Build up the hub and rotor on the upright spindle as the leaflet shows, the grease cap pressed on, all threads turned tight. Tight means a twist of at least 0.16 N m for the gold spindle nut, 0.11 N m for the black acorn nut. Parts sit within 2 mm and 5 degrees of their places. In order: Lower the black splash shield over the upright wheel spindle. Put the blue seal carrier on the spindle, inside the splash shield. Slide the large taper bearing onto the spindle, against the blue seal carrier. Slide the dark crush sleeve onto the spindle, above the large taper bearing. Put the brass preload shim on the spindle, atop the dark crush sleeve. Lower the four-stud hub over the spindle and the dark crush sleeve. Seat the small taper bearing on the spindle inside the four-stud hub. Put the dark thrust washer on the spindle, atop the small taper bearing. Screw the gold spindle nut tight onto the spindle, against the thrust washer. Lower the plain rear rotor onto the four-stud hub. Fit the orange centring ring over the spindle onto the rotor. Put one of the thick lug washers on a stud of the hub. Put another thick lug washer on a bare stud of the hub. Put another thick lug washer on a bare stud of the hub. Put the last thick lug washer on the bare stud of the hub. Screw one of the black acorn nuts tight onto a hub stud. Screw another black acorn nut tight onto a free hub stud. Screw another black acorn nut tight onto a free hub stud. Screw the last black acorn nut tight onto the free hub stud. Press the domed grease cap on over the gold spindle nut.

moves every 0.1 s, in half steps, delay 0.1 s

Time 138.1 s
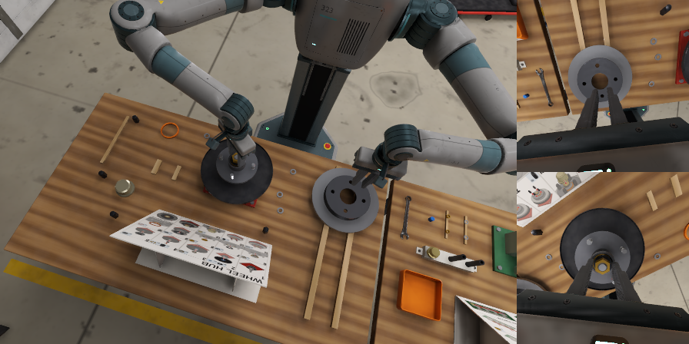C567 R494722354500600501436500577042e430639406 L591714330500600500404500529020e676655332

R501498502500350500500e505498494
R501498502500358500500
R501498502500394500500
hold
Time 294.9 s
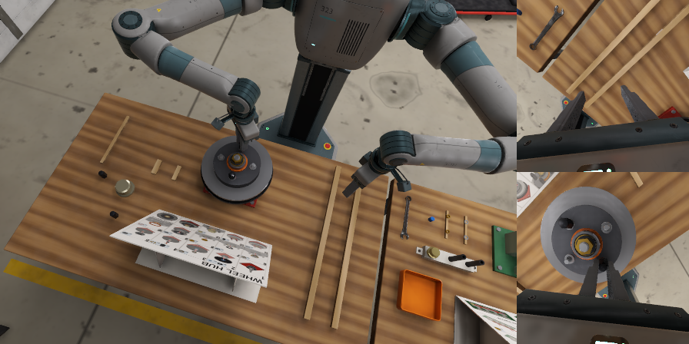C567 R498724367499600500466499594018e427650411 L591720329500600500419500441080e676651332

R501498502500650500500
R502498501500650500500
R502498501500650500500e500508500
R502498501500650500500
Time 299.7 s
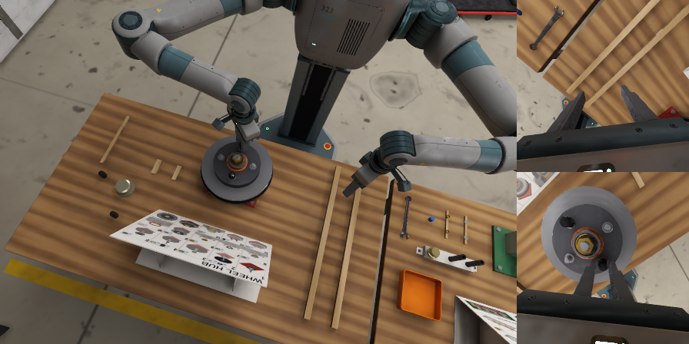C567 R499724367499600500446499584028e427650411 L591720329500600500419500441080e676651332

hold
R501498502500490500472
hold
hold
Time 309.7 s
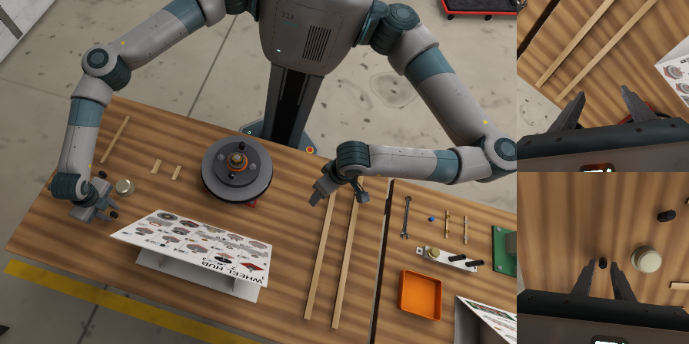C567 R389755314500600500538500592034e404667396 L563720322500600500420500440080e648651325

hold
hold
hold
hold
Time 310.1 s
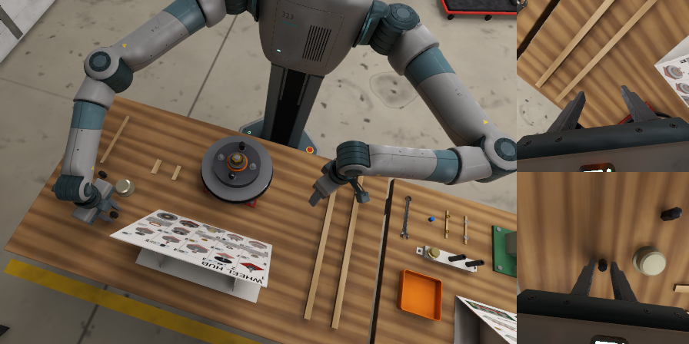C567 R389757314500600500539500592034e405669396 L563720322500600500420500440080e648651325

R502498501501500502466
hold
hold
hold
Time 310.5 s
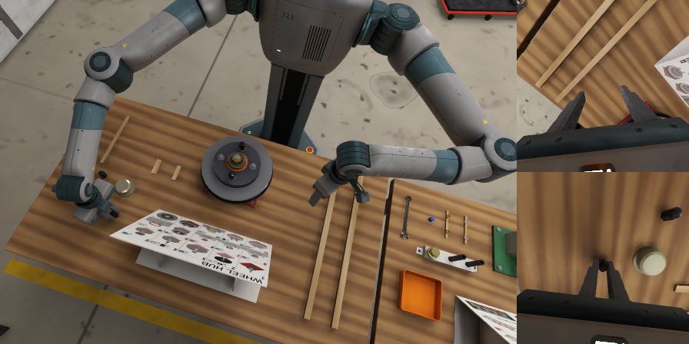C567 R389757314500600500539500592018e405669395 L563720322500600500420500440080e648651325

R508486506
R522462512
R545440524500480500500
R573424537499448498500e462452542
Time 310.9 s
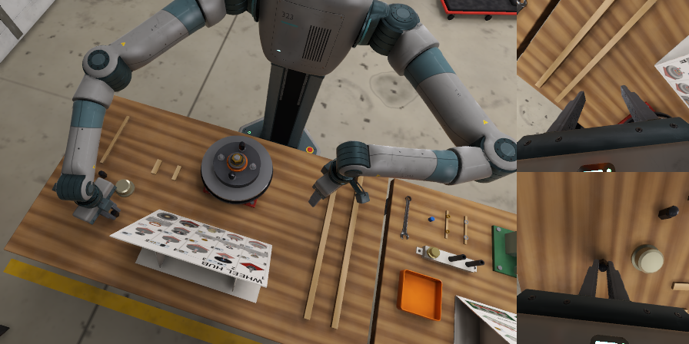C567 R392754315499600500537500593018e403666398 L563720321500600500420500440080e648651325

R596420549499418498500e461450545
R613422556501400498500e467456543
R623428562502392499500
R627434563502390499500
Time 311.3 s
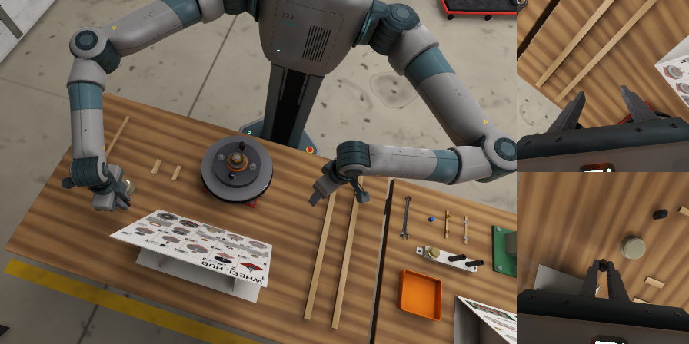C567 R407742322499600499491501600018e396659406 L563719322500600500420500440080e648651325

R628436565502388499500
R628438565504388499500
R628438565504388499500
R629440564502388499500
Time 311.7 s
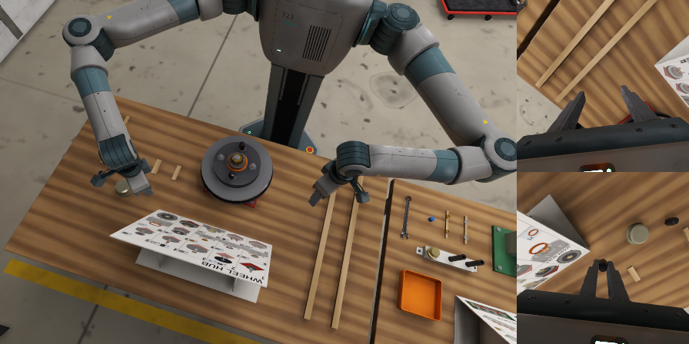C567 R427733332499600500436500577018e394655410 L563720322500600500420500440080e648651325

R629440564502388499500e506472486
R629440564502388499500e508470479
R629440564502388499500e514470471
R628442565502386499500e517472466
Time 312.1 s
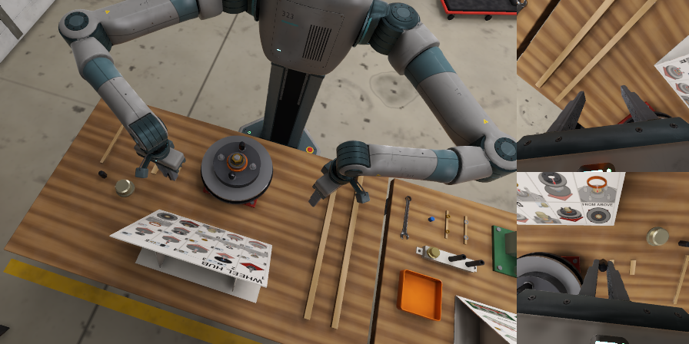C567 R446724341499600499404499528018e394650408 L563720322500600500420500440080e648651325

R629442564502386499500
R632448565502386499500
R627460563502388499500
R620474560502388499500
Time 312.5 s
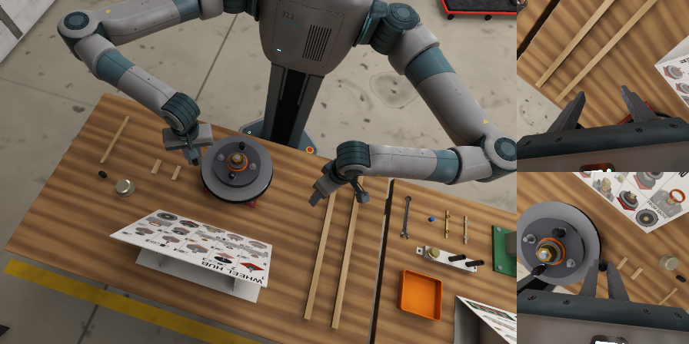C567 R466716350499600499405499468018e398646401 L563720322500600500420500440080e648651325

R600494550502394499500
R574516539502402499500e532508453
R547526526502422499500
R523522514500452500500
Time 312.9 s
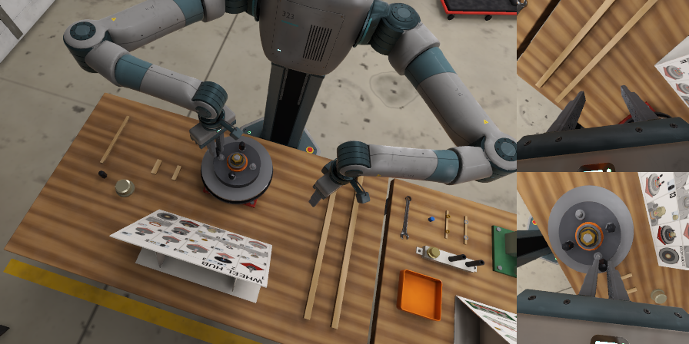C567 R479716356499600500431499427018e403646395 L563720322500600500420500440080e648651325

R511510507
hold
hold
hold
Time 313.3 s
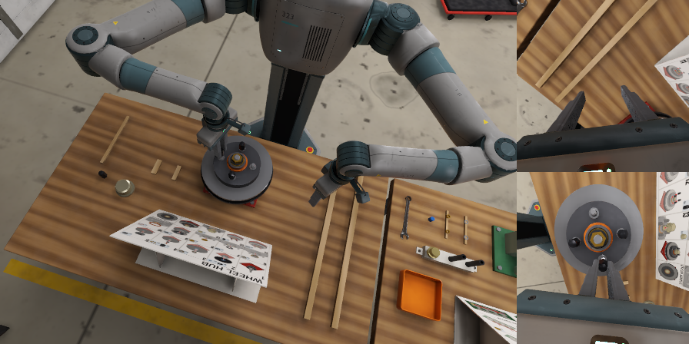C567 R481718357500600499443499418018e404647393 L563720322500600500420500440080e648651325

hold
R501506504500498500500
R501512504
R499516504
R499514502
R499514502
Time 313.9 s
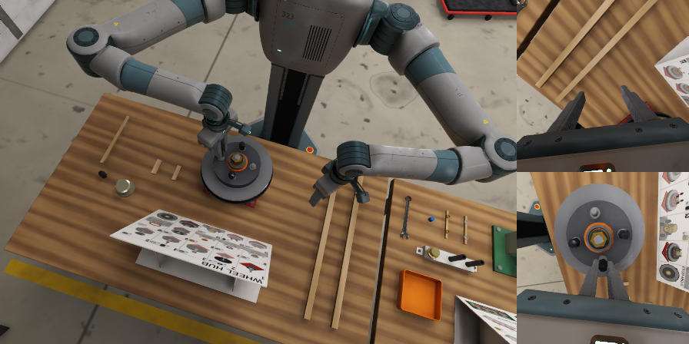C567 R481720358500600500444500417018e404648393 L563720322500600500420500440080e648651325

R501516502
R501518504
R501518502
R501512502
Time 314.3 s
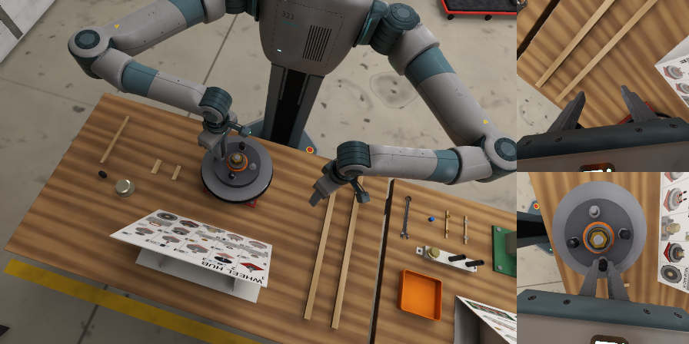C567 R481722358500600500444499417018e404650393 L563720322500600500420500440080e648651325

hold
hold
hold
hold
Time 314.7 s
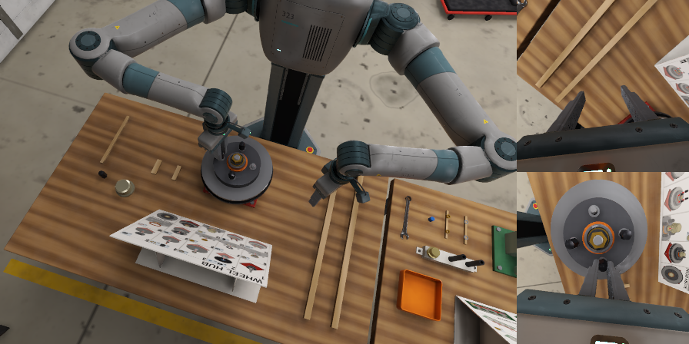C567 R481723358499600499444499417018e404651393 L563720322500600500420500440080e648651325

R501502504500508500500
R501502504500546500500
R501502504500590500500
R501502504499626498500e499508502
R501502504499644498500
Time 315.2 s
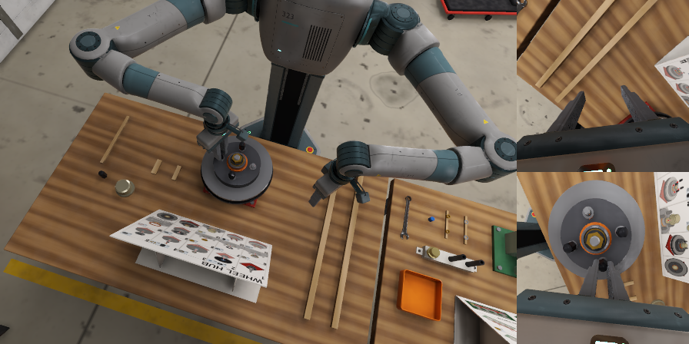C567 R481723358499600500424499435018e404652393 L563720322500600500420500440080e648651325

R501502504499650498500
R501502504500652500500
R501502504500654500500e500514500
R501502504499654498500
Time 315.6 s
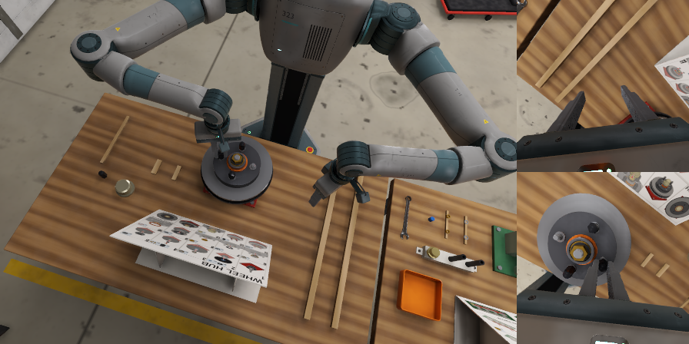C567 R481723358499600500400499508018e404653393 L563720322500600500420500440080e648650325

R501502504499654498500
R501500504500654500500e500508500
R501500504500654500500
R501500504500654500500
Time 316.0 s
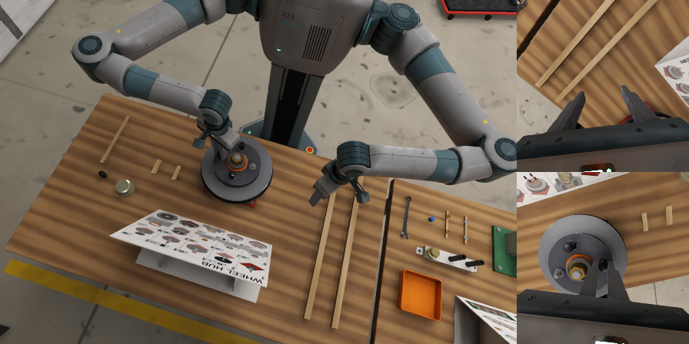C567 R481723358500600500438499579018e404655393 L563720322500600500420500440080e648651325

R501500504500654500500
R501500504500654500500
R501500504500654500500e499512502
R501500504500654500500
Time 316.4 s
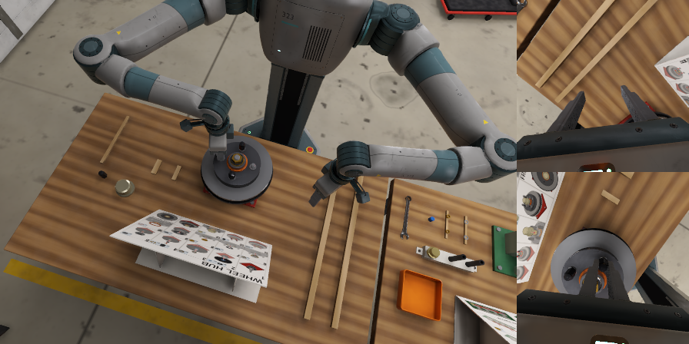C567 R481724358500600500506500600018e404656393 L563720322500600500420500440080e648651325

R501500504500654500500
R501500504500652500500e499510502
R501500504500652500500
R501500504500652500500
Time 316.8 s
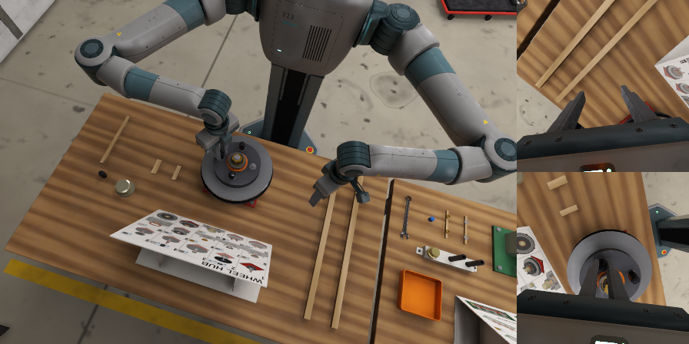C567 R481724357500600500583500555018e404658394 L563720322500600500420500440080e648651325

R501500504500654500500
R501500504500654500500e502512499
R501500504500654500500
R501500504500652500500
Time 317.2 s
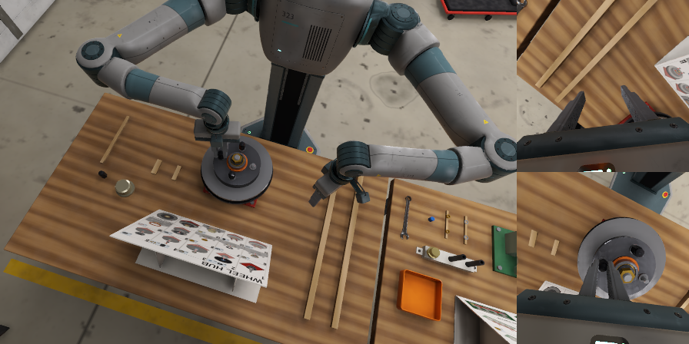C567 R481724357500600500597500476018e404660394 L563720322500600500420500440080e648651325

R501500504500652500500
R501500504500652500500e504514499
R501500504500654500500
R501500504500646500500
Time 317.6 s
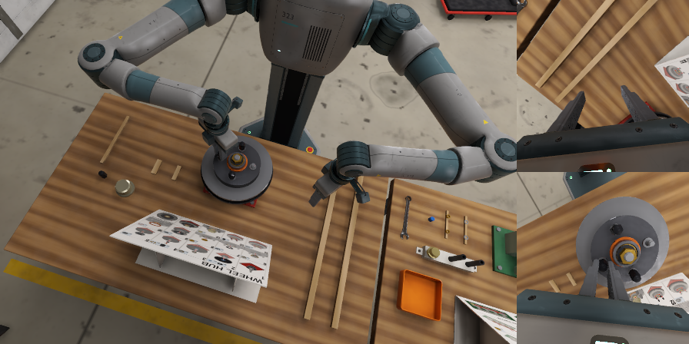C567 R481724358500600499549500413018e404662394 L563720322500600500420500440080e648651325

R501500504500608500500
hold
hold
hold
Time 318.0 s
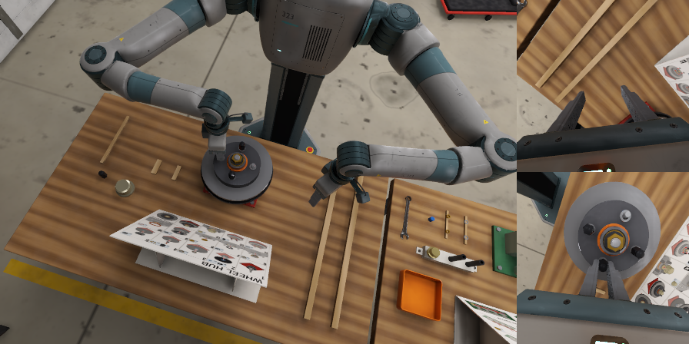C567 R481724358500600499497499400018e405663394 L563720322500600500420500440080e648651325

hold
hold
R501500502500500500510
hold
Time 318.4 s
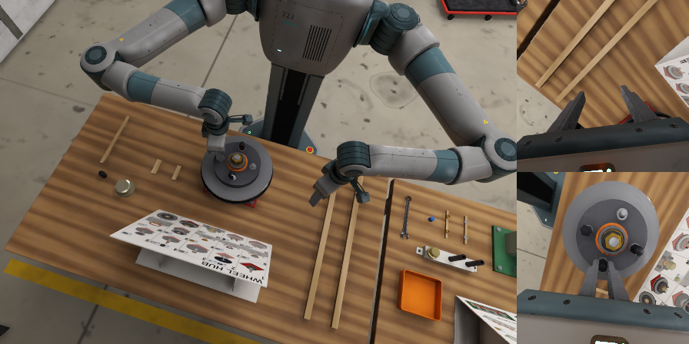C567 R481724358500600499493499400018e405664394 L563720322500600500420500440080e648651325

hold
R501498502
R501498502500492500500
R501498502500456500500e499490498
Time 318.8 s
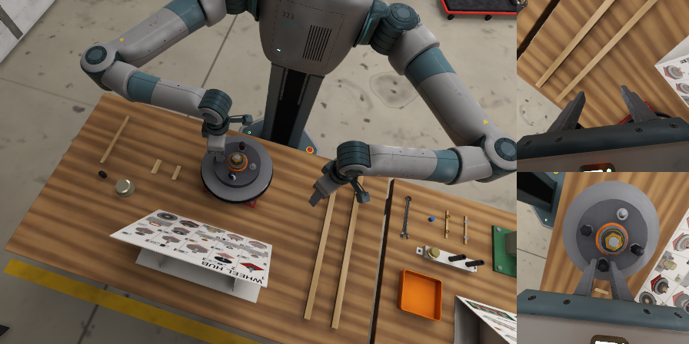C567 R481724358500600500494500400028e405664394 L563720322500600500420500440080e648651325

R501498502500412500500
R501498502500378500500
R501498502500360500500
R501498502500354500500e499486498
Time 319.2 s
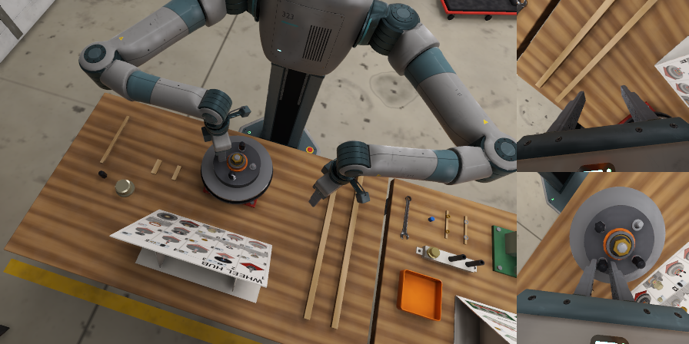C567 R481724358500600500537500407028e405662394 L563720322500600500420500440080e648651325

R501498502500352500500
R501498502500350500500
R501498502500350500500
R501498502500350500500e499490498
